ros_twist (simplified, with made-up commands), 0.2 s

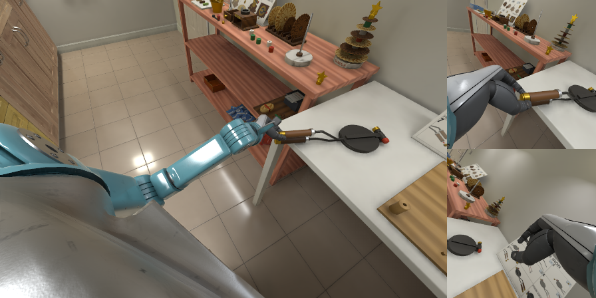R 624 -240 290, 49 11 -87, 84 19 50, 12, tips 15 28 124, 15 67 126, 6 44 74. L 579 150 68, 52 -62 -58, -70 -70 12, 7, tips 16 -32 124, 15 -63 125, 6 -44 71. Base. Head 38 52. Camera 140 47 522, 48 37 -79, 62 -79 0

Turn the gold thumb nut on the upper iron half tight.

right_twist: {linear: {x: 0.000, y: 0.000, z: 0.000}, angular: {x: 0.00, y: 0.00, z: 0.00}}
right_gripper: {position: 0.012}
right_thumb: {thumb_x: 0.000, thumb_y: 0.000, thumb_z: 0.000}
right_index: {index_x: 0.000, index_y: 0.000, index_z: 0.000}
right_middle: {middle_x: 0.000, middle_y: 0.000, middle_z: 0.000}
left_twist: {linear: {x: 0.054, y: -0.041, z: -0.004}, angular: {x: 0.00, y: 0.00, z: 0.00}}
left_gripper: {position: 0.000}
left_thumb: {thumb_x: 0.000, thumb_y: 0.000, thumb_z: 0.000}
left_index: {index_x: 0.000, index_y: 0.000, index_z: 0.000}
left_middle: {middle_x: 0.000, middle_y: 0.000, middle_z: -0.007}
cmd_vel: {linear: {x: 0.000, y: 0.000}, angular: {z: 0.00}}
head: {pan: 0.00, tilt: 0.00}
